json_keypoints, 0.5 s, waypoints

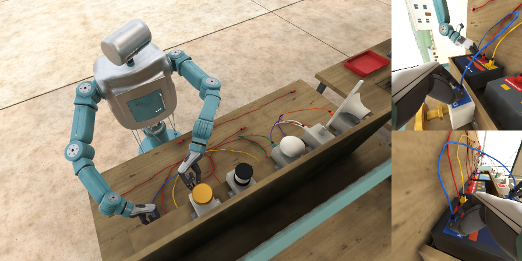R 743 -202 55, 73 5 -68, -7 100 0, 1, tips 17 35 124, 16 58 125, 7 45 63. L 740 5 245, 76 -5 -65, 6 100 0, 1, tips 17 -36 124, 16 -59 126, 7 -45 63. Base. Camera 1005 -72 995, -54 22 -81, 46 88 -7
{"right": {"points": [655.4, -207.9, 137.1, 743.8, -212.5, 55.3, 742.3, -191.3, 55.3], "thumb": [17.4, 35.2, 123.6], "index": [16.1, 58.2, 125.2], "middle": [7.0, 44.9, 62.9]}, "left": {"points": [649.0, 10.8, 322.9, 740.9, 15.8, 245.1, 739.6, -5.1, 245.1], "thumb": [17.4, -35.8, 124.1], "index": [15.7, -58.7, 125.7], "middle": [6.6, -44.9, 63.1]}, "base": [0.0, 0.0, 0.000]}

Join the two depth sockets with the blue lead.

{"right": {"points": [662.1, -209.3, 137.1, 750.8, -213.8, 55.7, 749.5, -193.8, 55.7], "thumb": [18.0, 57.8, 114.4], "index": [21.0, 33.6, 114.4], "middle": [6.9, 44.9, 62.7]}, "left": {"points": [655.7, 11.6, 320.6, 748.2, 16.8, 243.7, 747.1, -3.2, 243.6], "thumb": [19.4, -60.1, 114.0], "index": [20.7, -32.8, 114.7], "middle": [6.6, -44.9, 63.3]}, "base": [-0.3, 0.0, 0.000]}
